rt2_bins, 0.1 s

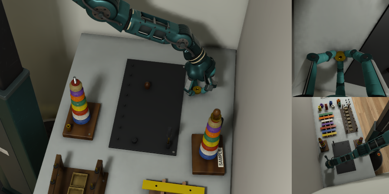R 298 -489 16, 0 0 -100, -23 97 0, 24, tips 0 -22 152, 18 11 152, -16 9 153. Base. Camera -667 -820 1332, 52 28 -81, 49 -87 1

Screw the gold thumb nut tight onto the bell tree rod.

0 128 128 132 128 128 128 239 128 128 128 128 128 128 128 128 128 128 128 128
